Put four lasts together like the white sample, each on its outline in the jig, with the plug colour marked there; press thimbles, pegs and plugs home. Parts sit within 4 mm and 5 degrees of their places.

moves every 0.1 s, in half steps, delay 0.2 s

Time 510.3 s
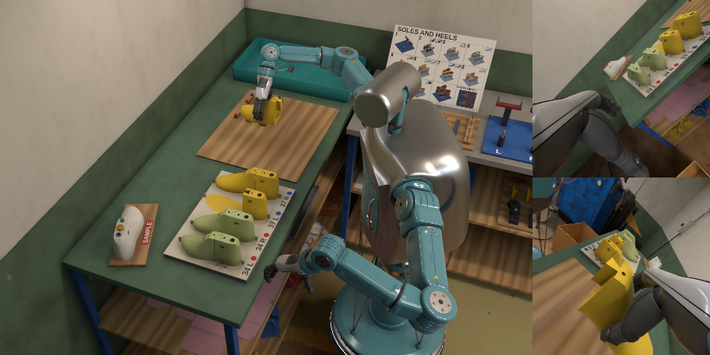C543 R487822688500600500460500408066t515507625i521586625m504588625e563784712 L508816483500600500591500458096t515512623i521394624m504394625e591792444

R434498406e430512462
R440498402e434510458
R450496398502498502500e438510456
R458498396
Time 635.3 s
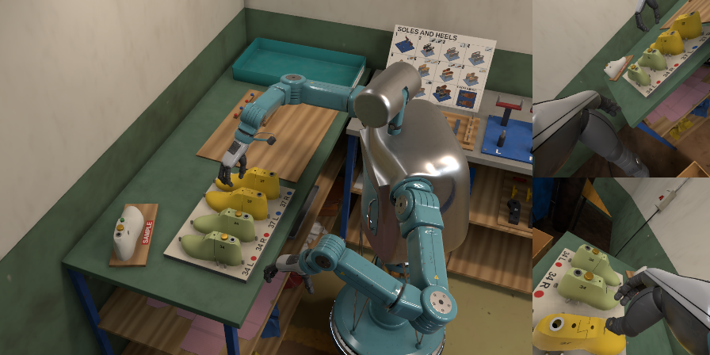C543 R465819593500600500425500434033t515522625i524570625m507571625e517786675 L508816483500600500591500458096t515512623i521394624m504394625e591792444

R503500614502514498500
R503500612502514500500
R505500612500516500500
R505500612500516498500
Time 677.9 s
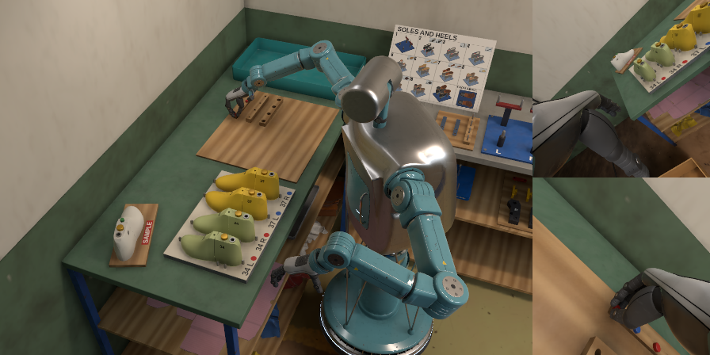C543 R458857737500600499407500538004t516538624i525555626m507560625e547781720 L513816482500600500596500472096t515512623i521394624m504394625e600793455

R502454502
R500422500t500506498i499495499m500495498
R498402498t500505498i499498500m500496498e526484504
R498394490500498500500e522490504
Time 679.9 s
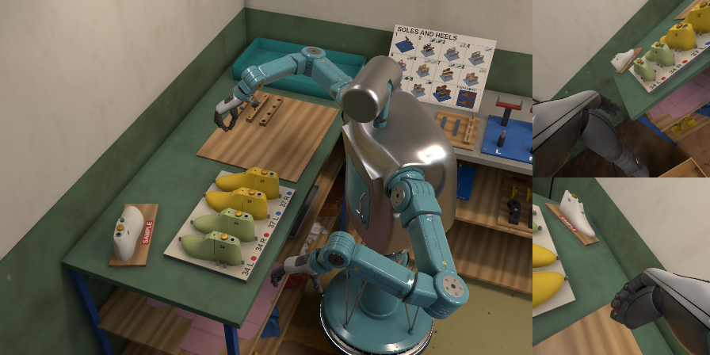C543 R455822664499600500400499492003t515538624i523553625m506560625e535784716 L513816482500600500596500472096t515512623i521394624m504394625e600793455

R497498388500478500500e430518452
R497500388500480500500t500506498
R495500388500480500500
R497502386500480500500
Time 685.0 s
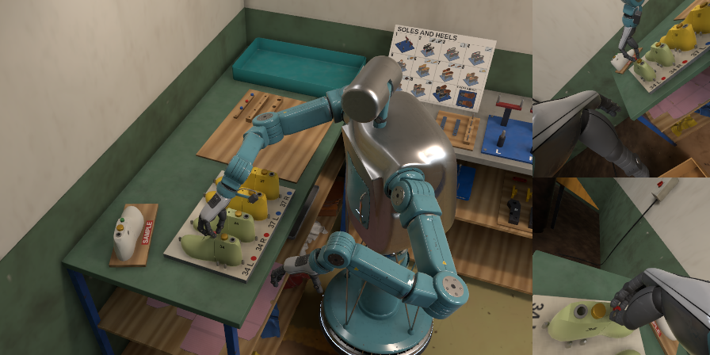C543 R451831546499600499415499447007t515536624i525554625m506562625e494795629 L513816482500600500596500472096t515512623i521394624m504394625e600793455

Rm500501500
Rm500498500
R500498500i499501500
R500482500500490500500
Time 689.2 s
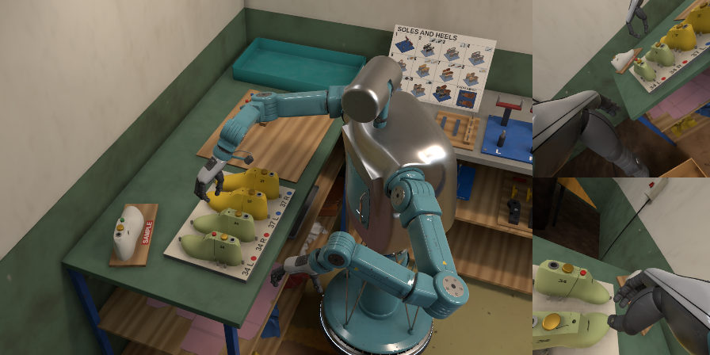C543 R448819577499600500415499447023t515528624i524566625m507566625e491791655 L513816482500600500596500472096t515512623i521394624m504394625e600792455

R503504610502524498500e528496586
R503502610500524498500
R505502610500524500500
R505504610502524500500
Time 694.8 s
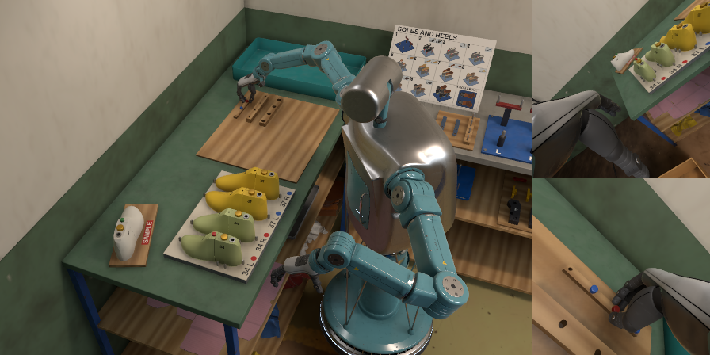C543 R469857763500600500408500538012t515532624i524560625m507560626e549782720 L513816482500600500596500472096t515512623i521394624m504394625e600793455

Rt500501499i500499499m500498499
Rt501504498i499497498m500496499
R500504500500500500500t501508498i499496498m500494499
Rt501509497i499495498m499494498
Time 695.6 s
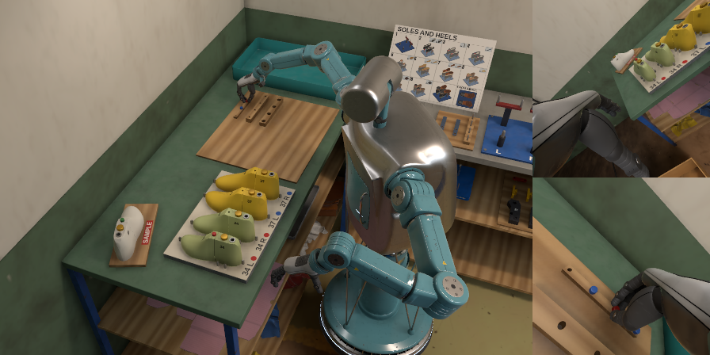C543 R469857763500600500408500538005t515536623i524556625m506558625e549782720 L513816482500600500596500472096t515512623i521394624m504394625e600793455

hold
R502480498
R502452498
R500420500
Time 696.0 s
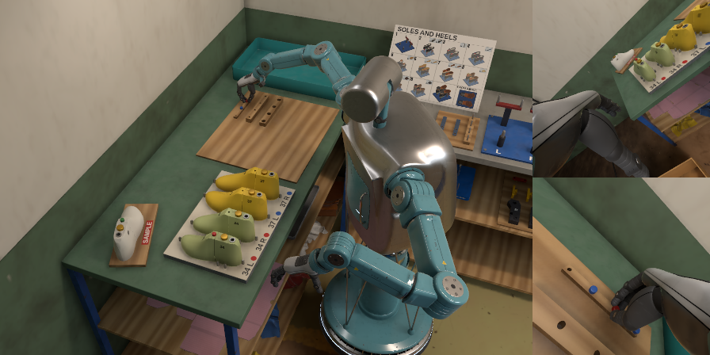C543 R469857763500600500408500538005t515536624i524556625m507558625e549782720 L513816482500600500596500472096t515512623i521394624m504394625e600793455

R498402498
R496392490500498500500
R496394476500494500500e526486502
R490412446500486500500e524494502
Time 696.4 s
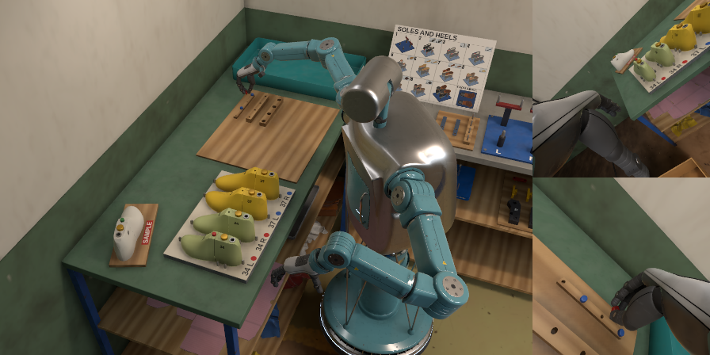C543 R469842762500600500408500538005t515536624i524556625m507557625e554778721 L513816482500600500596500472096t515512623i521394624m504394625e600793455

R482436420498480500500
R478466402498474500500
R479488392500472500500
R479498388500470500500
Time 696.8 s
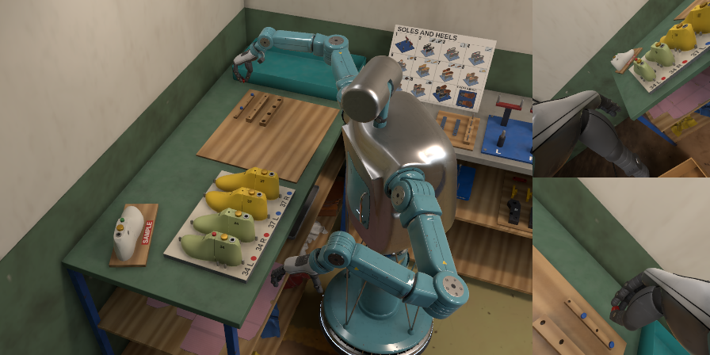C543 R467824752500600500405500530005t515536624i524556625m507557625e558776722 L513816482500600500596500472096t515512623i521394624m504394625e600792455

R477500388498470500500
R477500388498472498500
R477502388498472498500t502508498
R479500390498472500500
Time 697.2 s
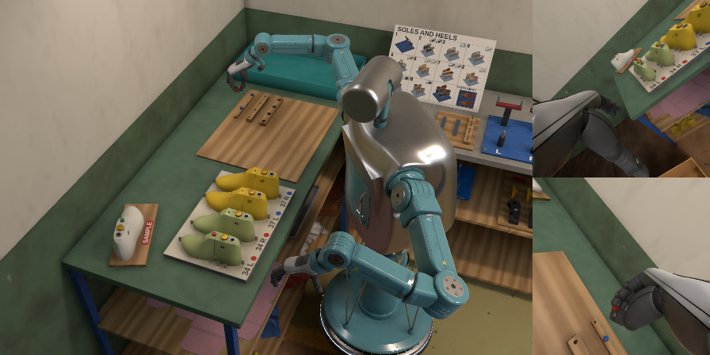C543 R462822729499600501400499509005t515536624i524556625m507557625e558775722 L513816482500600500596500472096t515512623i521394624m504394625e600792455

R481500388498472500500
R481500388500472500500
R483500388500474500500
R487500388500476500500
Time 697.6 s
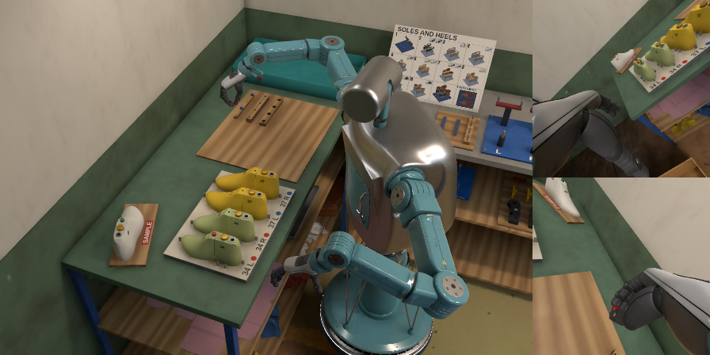C543 R458822705500600500401500488005t516536624i524556625m507556625e552777721 L513816482500600500596500472096t515512623i521394624m504394625e600792455

R489500388498476500500
R489500388498476500500
R491500386498478500500
R495500386500480500500
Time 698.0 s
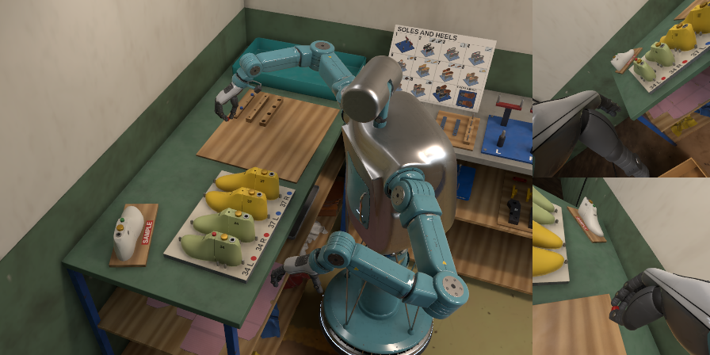C543 R455822684500600501404500472005t516536624i524556625m507556625e543781719 L513816482500600500596500472096t515512623i521394624m504394625e600792455

R497500388500480500500e442516472
R499500388500480502500
R501500386500482502500
R505500386498484500500
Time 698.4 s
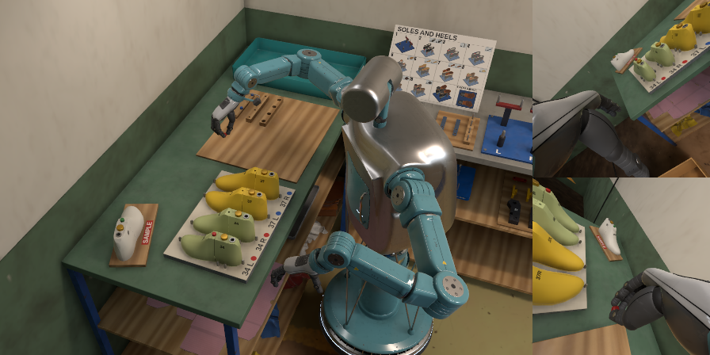C543 R453822657500600500410500456005t516536624i524556625m507556625e530785713 L513816482500600500596500472096t515512623i521394624m504394625e600792455

R507500386498484500500
R509500388500486500500
R509500388500486500500
R511500388500486500500e440504430
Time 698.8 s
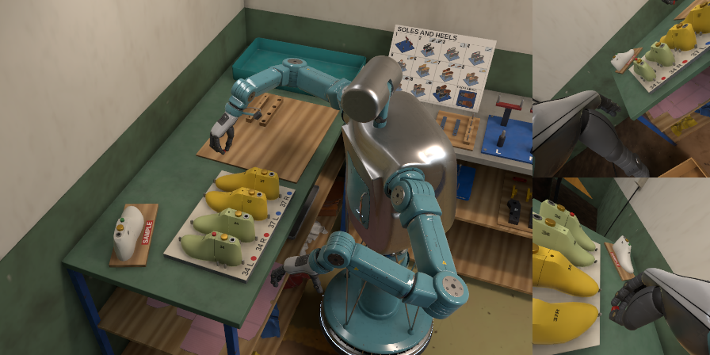C543 R454822632500600500417500445005t516536624i524556625m507556625e516789703 L513816482500600500596500472096t515512623i521394624m504394625e600792455

R513500386500488500500
R513500386498488500500
R513500388498488500500
R513500388500488502500
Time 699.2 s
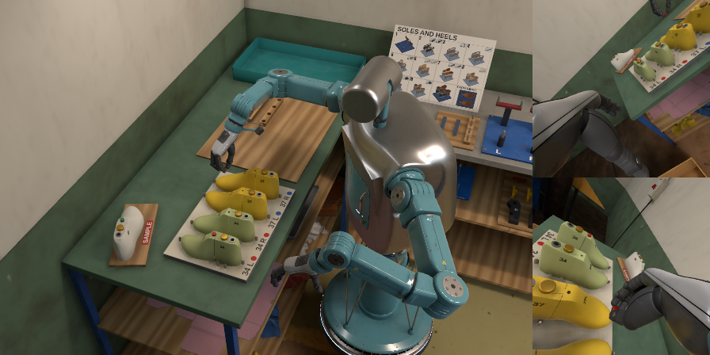C543 R456822611500600500422500438005t516536624i524556625m507556625e503791688 L513816482500600500596500472096t515512623i521394624m504394625e600793455

R513500390500488502500
R510502396500488500500e472496414
R510508408498490500500e480496424
R506516440498494500500
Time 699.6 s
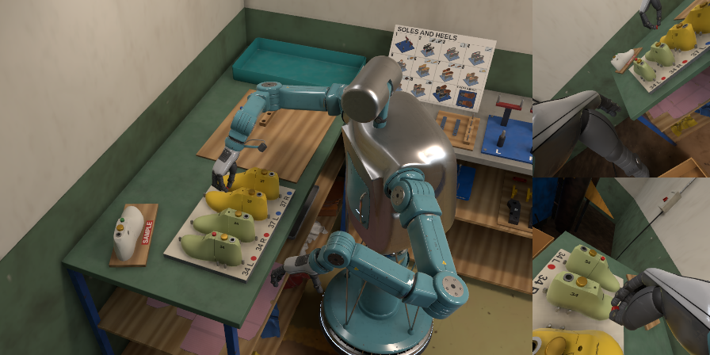C543 R459822584500600500428500430005t516536624i524556625m507556625e494792669 L513816482500600500596500472096t515512623i521394624m504394625e600793455

R504524474
R500518494
hold
hold
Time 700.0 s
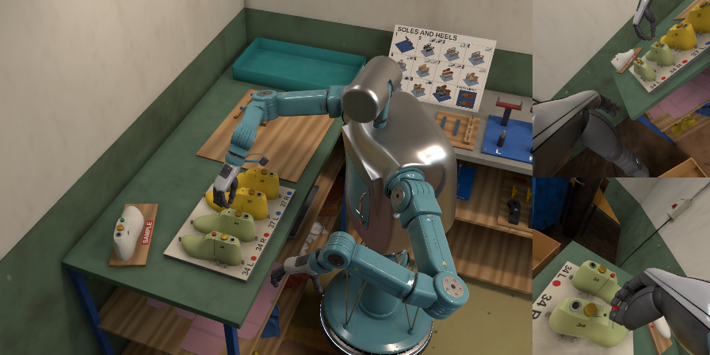C543 R460825571500600500432500427005t516536624i524556625m507556625e492793658 L513816482500600500596500472096t515512623i521394624m504394625e600793455

hold
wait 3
Rt500508497i499497499m499495498
hold
hold
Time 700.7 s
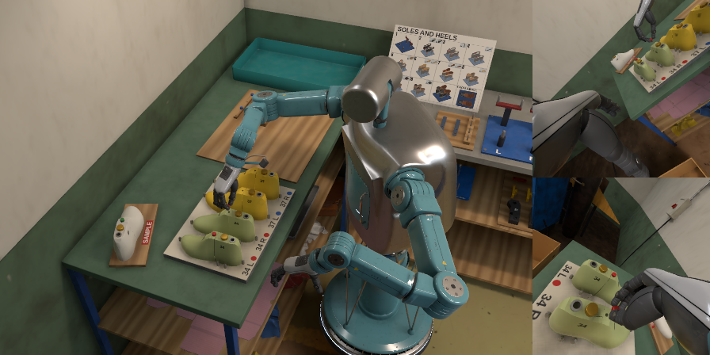C543 R460826571500600500432500427005t516536624i524556625m507556625e492793658 L513816482500600500596500472096t515512623i521394624m504394625e600793455

R502506502500498502500
R502514502
R502516502498500502500
R500514500
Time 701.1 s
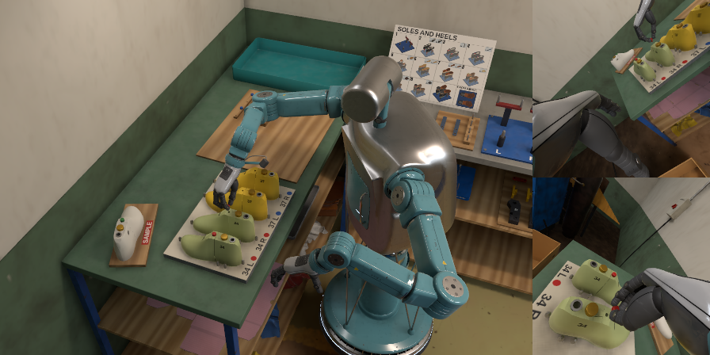C543 R460826571500600500432499427005t516536624i524556625m506556625e492793659 L513816482500600500596500472096t515512623i521394624m504394625e600793455

R500514500
R500514500500502500500
R500510500500510500500
R500504500500520500500
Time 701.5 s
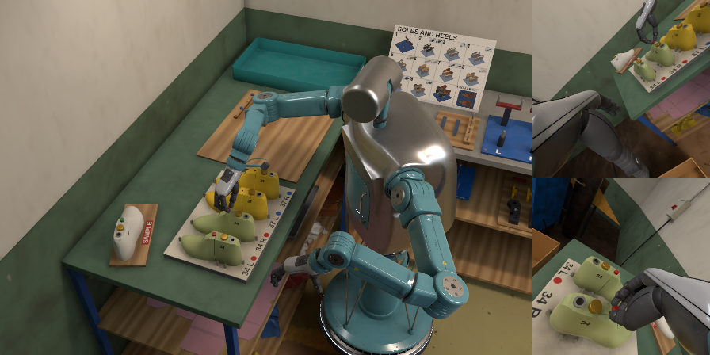C543 R460830571499600499432498427005t516536624i524556625m506556625e493795660 L513816482500600500596500472096t515512623i521394624m504394625e600793455

R500504500500524500500
R500504500500526500500
R500502500500526500500
R500500500500522500500
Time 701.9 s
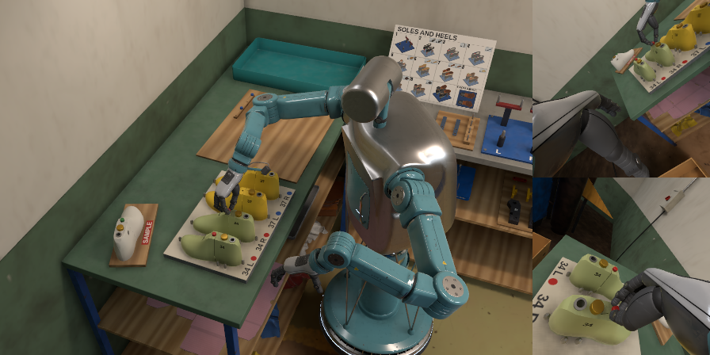C543 R460831571499600499425498434005t516536624i524556625m506556625e493796659 L513816482500600500596500472096t515512623i521394624m504394625e600793455

R500500500500514502500
hold
hold
Rt500506498i499497499m500497498
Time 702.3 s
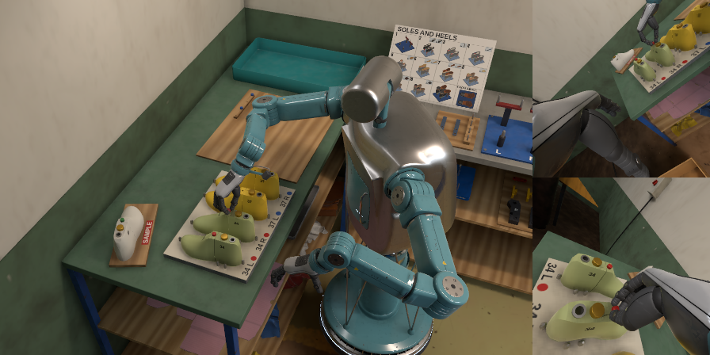C543 R460831571498600499415498448005t516536624i524556625m506556625e492797656 L513816482500600500596500472096t515512623i521394624m504394625e600793455

Rt500502500i500499500m500499500
Rt500499500i500501500m500501500
Rt500499500i500501500m500501500
Rt500498500i500502500m500502500
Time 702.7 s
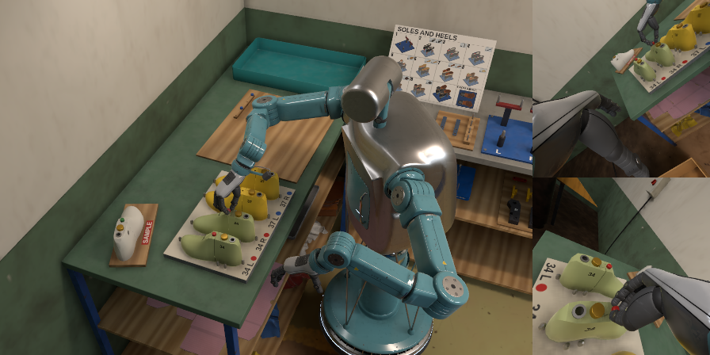C543 R460831571498600499415497448005t516536624i524556625m506556625e492797656 L513816482500600500596500472096t515512623i521394624m504394625e600793455

Rt500498500i500503500m500503500
Rt500496500i500504500m500504500
Rt500497500i500505500m500505500
Rm500504500
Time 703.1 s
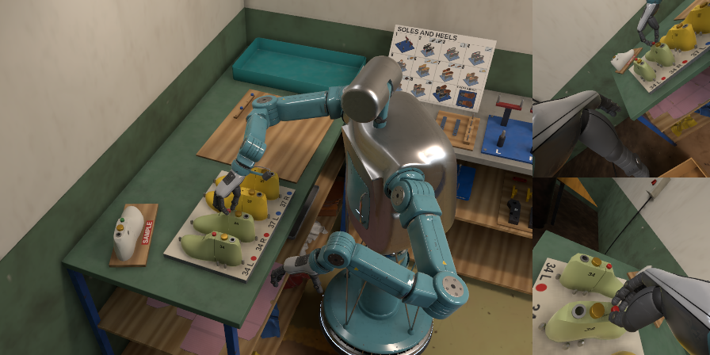C543 R460831571498600499415497448010t516533624i524559625m506558625e492797656 L513816482500600500596500472096t515512623i521394624m504394625e600793455

hold
R500498500500498498500t500499500i500501500
R500482500500490498500m500501500
R498466500502480500500
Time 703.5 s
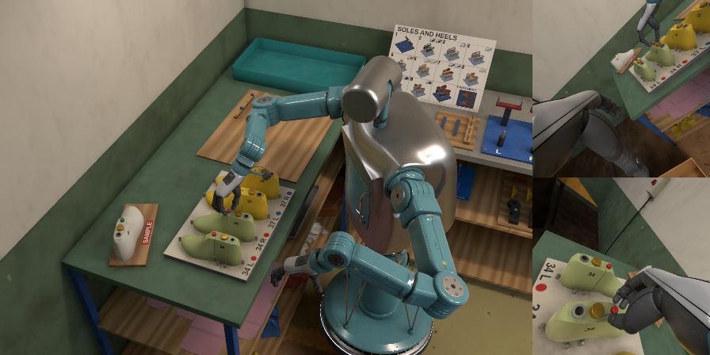C543 R460831571498600499415497448018t515530624i524563625m506563625e492797656 L513816482500600500596500472096t515512623i521394624m504394625e600793455

R494472494502476500500
R490490488502476498500
R486498486500478498500
R486498486500480498500
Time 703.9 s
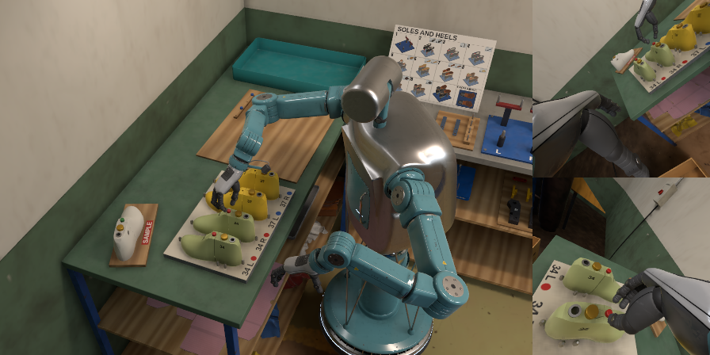C543 R460827571498600499420498440019t515530624i524564625m506564625e492794657 L513816482500600500596500472096t515512623i521394624m504394625e600793455

R490500488500484500500
R494502492500490500500
R498510498
R498514500500498500500
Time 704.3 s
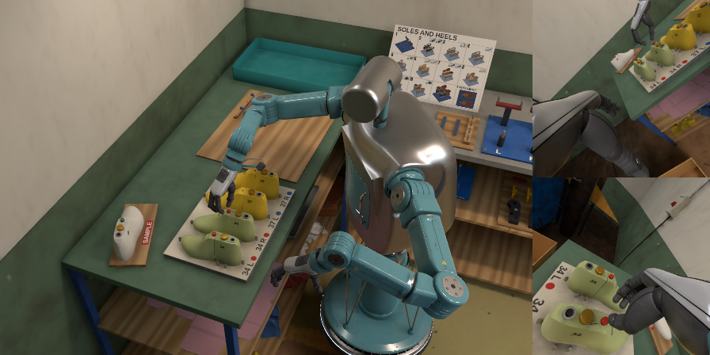C543 R457826568500600500431500428019t515530624i524564625m506564625e492794655 L513816482500600500596500472096t515512623i521394624m504394625e600793455

R500516500
R500514500e500498502
R500512502
R498512502
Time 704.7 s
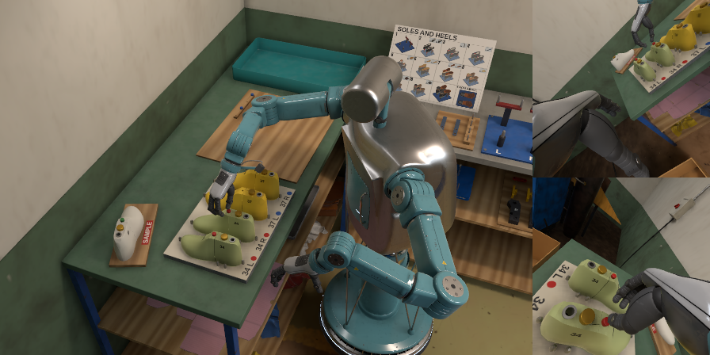C543 R457829567500600500433500426019t515530624i524564625m506564625e492795654 L513816482500600500596500472096t515512623i521394624m504394625e600793455

R498516502
R498522502t499499501
R498526502
R498530502t498499501
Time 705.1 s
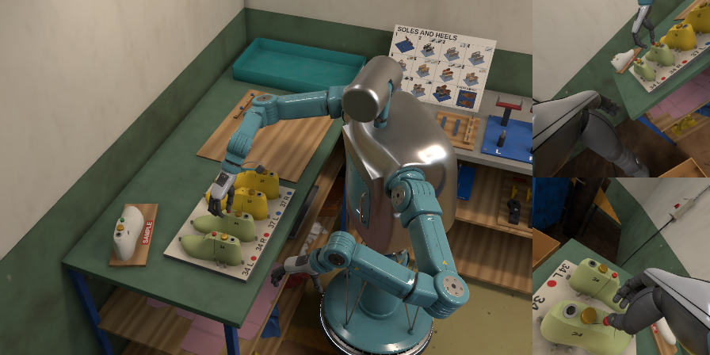C543 R457830568500600500433500426019t516530624i524564625m506564625e492795655 L513816482500600500596500472096t515512623i521394624m504394625e600793455

R498530502
hold
hold
R498508504
R498484506t498497501i500502500m500502500
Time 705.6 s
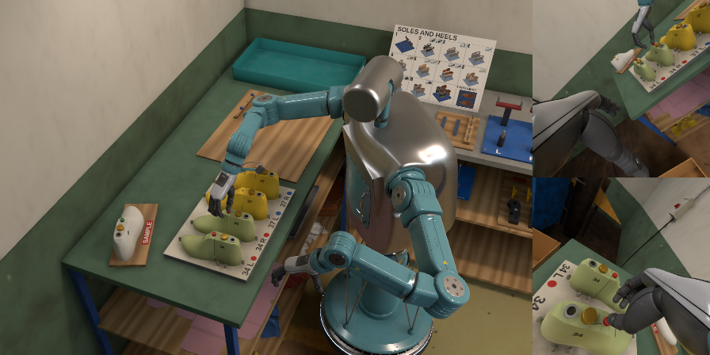C543 R457830567500600500433500426019t516530624i524564625m506564625e492795655 L514816482500600500596500472096t515512623i521394624m504394625e600793455

R498452516500504502500t497495501
R500430536500510502500t499498500
R498450568500518500500t501500499
R494482598500526500500
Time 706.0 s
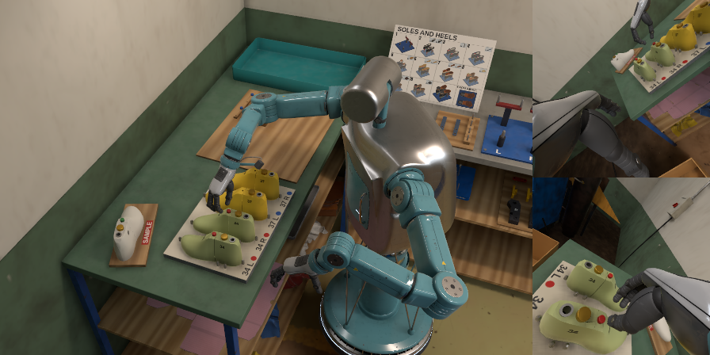C543 R457824570500600501431500427023t514527625i524565625m506566625e491793656 L513816482500600500596500472096t515512623i521394624m504394625e600793455

R493500612500530500500
R493502614500532500500e530496590
R493502614500532500500e536492586
R493502612500530498500
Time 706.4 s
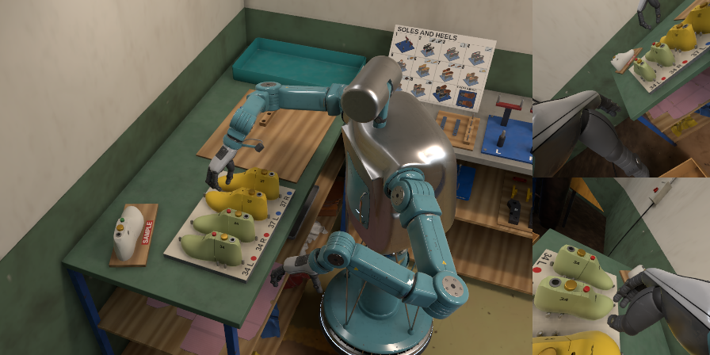C543 R455819591499600500419500442023t515528624i524566625m506566625e494791670 L513816482500600500596500472096t515512623i521394624m504394625e600793455

R495502614500530498500
R495504614502530500500
R495504614502528500500
R497502612500528498500
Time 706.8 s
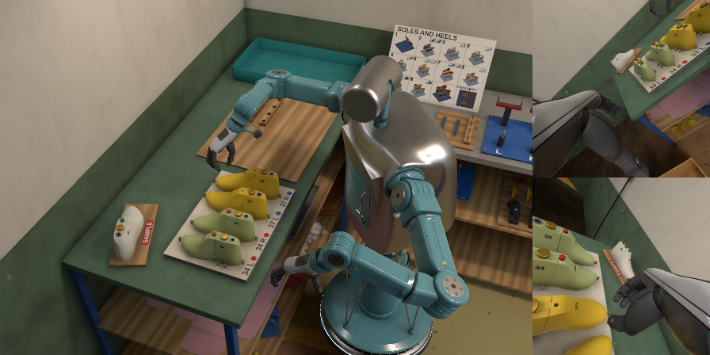C543 R454820615500600500408500462023t515528624i524566625m506566625e503790688 L513816482500600500596500472096t515512623i521394624m504394625e600792455

R499502614500526498500
R499504614502526500500
R499504614502524500500
R499502612500524500500
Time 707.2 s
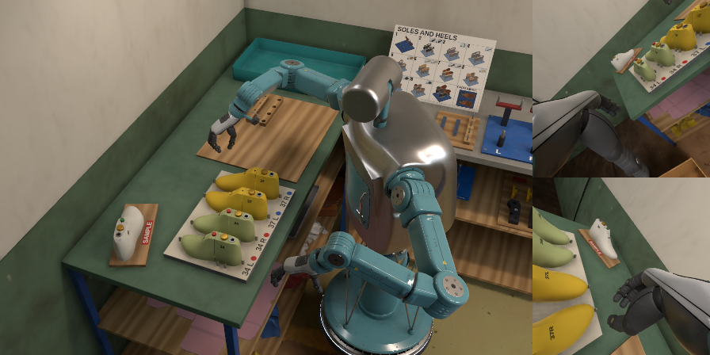C543 R454820639500600500402500481023t515528624i524566625m506566625e515789702 L513816482500600500596500472096t515512623i521394624m504394625e600792455

R501502614500524500500
R505502614500522500500
R505502614502520500500
R505502614502518500500
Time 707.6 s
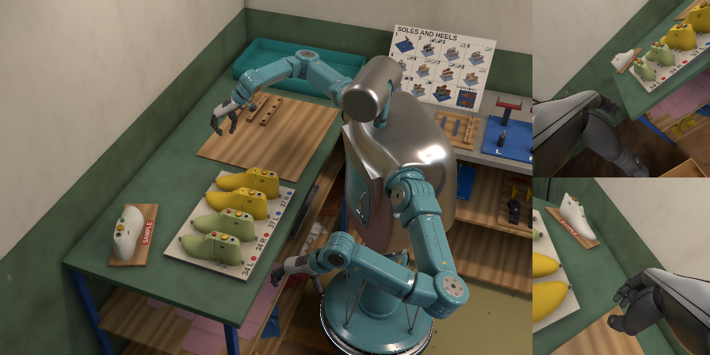C543 R454821663500600500400500499023t515528624i524566625m506566625e529785713 L513816482500600500596500472096t515512623i521394624m504394625e600792455

R507502614500518500500
R509502614500518500500
R509504612500516500500e548486514
R509504612500516500500e542492510
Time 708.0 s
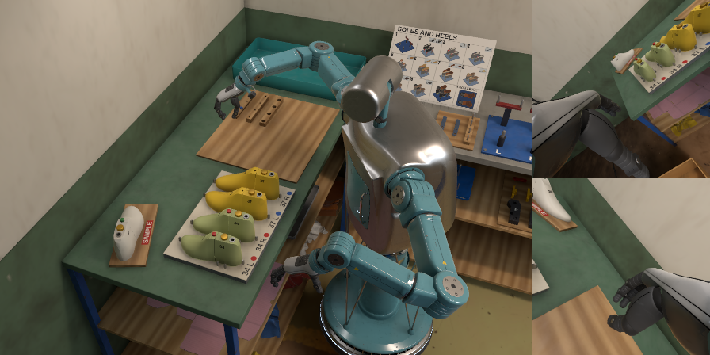C543 R456821688500600500401500512023t515528624i524566625m506566625e543780719 L513816482500600500596500472096t515512623i521394624m504394625e600792455

R509502612500514500500
R511502614502514500500
R513504614502514500500
R513506612500514500500
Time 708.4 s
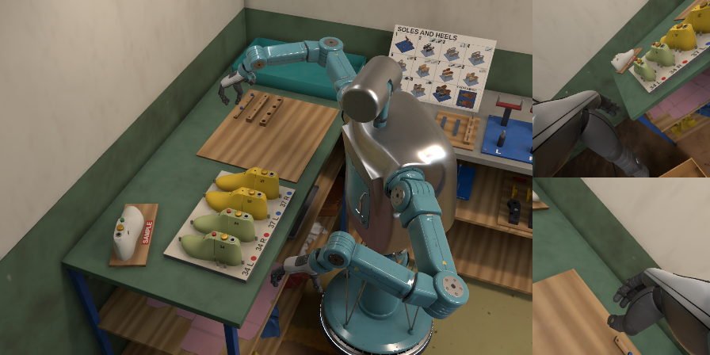C543 R458822709500600500402500522023t515528624i524566625m506566625e552778721 L513816482500600500596500472096t515512623i521394624m504394625e600792455

R513518610500512500500
R512534606502512500500
R510558590502510500500
R508580570500508502500
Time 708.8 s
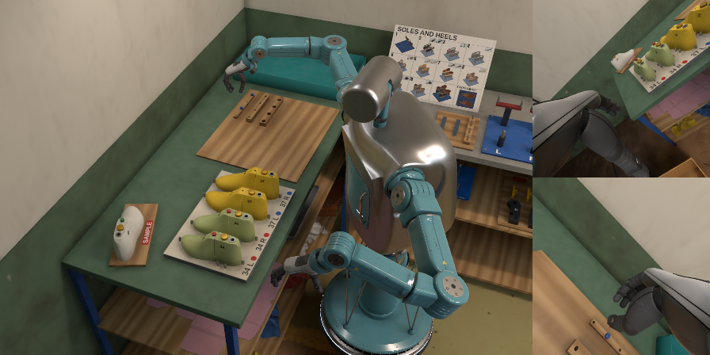C543 R460824733500600500405500531023t515528624i524566625m506566625e556776721 L513816482500600500596500472096t515512623i521394624m504394625e600792455

R506590546500506502500
R502588524502504500500
R500570510
R500548502
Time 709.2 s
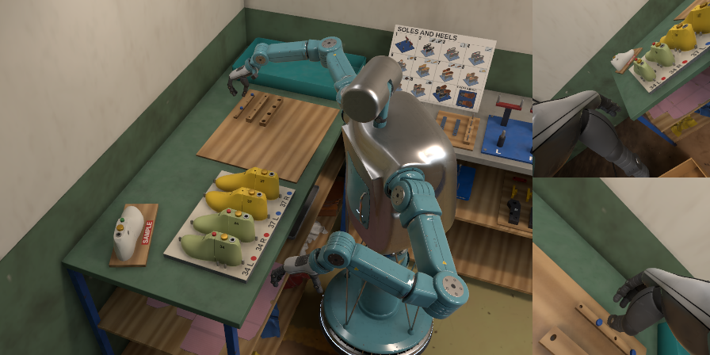C543 R462841749500600500407500537023t515528624i524566625m506566625e553778721 L513816482500600500596500472096t515512623i521394624m504394625e600793455

R502524500
R500508500
hold
hold
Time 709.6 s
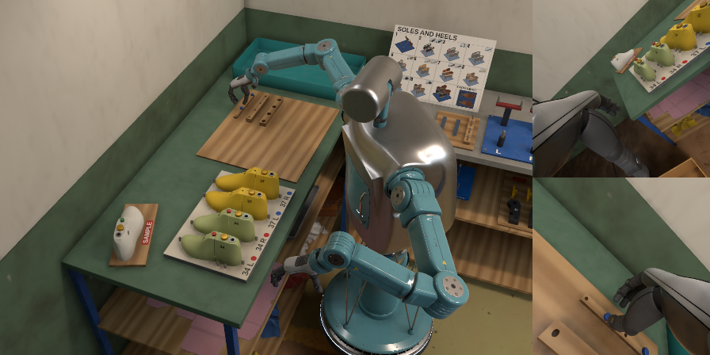C543 R462850750500600501407500538023t515528624i524566625m506566625e551780721 L513816482500600500596500472096t515512623i521394624m504394625e600793455

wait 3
R506518500
R512534500498502500500
R508536500
R504528500500500500500
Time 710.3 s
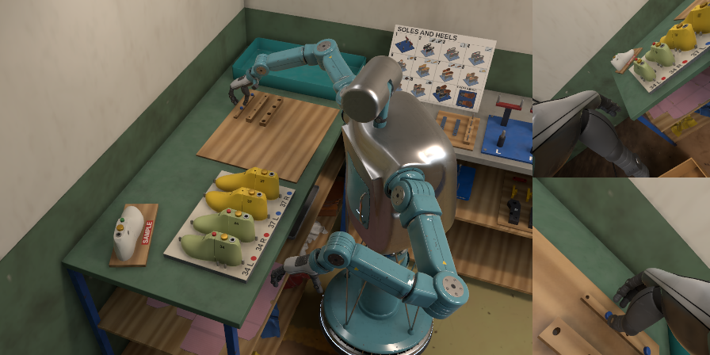C543 R463852750500600501407500538023t515528624i524566625m506566625e550780721 L513816482500600500596500472096t515512623i521394624m504394625e600792455

R500516500
hold
hold
Rt500502500i500498500m500498500
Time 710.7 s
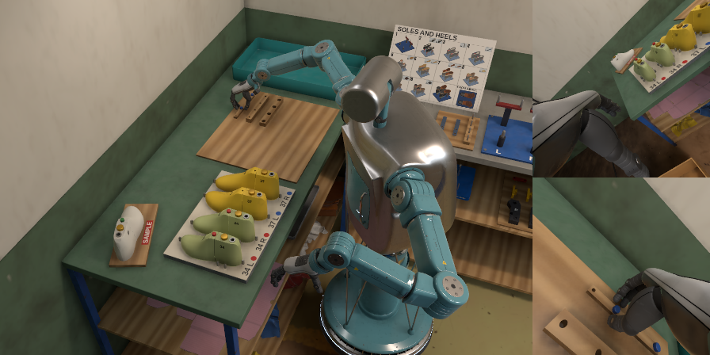C543 R464857750500600500408500538023t515528624i524566625m506566625e549781721 L513816482500600500596500472096t515512623i521394624m504394625e600793455

Rt500504500i500495500m500496500
Rm500496500
Rt500503500i499495500m500496500
Rt500503500i499495500m500496500
Rt500503500i500495500m500496500
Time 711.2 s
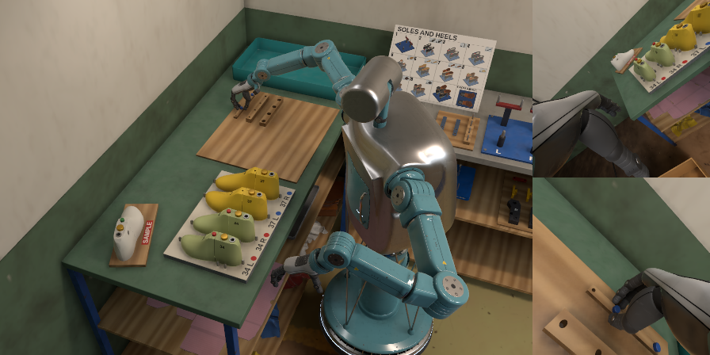C543 R464857750500600500408500538016t515531624i524561625m506562625e549781720 L513816482500600500596500472096t515512623i521394624m504394625e600792455

Rt500503500i500501499m500496500
Rt500503500i500502499m500496500
Rt500503500i500502500m501500500
Rt500499500m500499499
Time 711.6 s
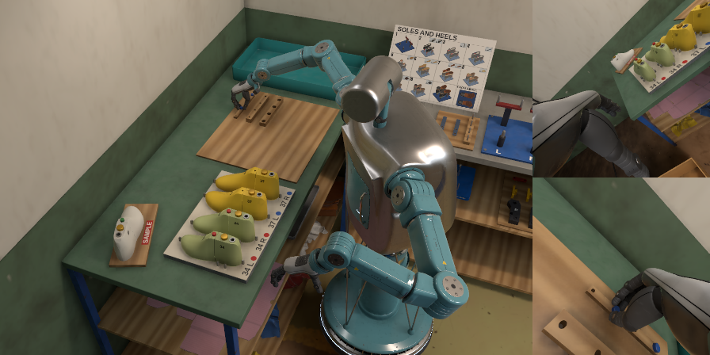C543 R464857750500600500408500538009t515534624i524559625m506559625e549781720 L513816482500600500596500472096t515512623i521394624m504394625e600792455

Rt500503499i500498500m500497499
Rt500507498i499496499m499495498
Rt501509497i499496499m499494498
Ri499497499
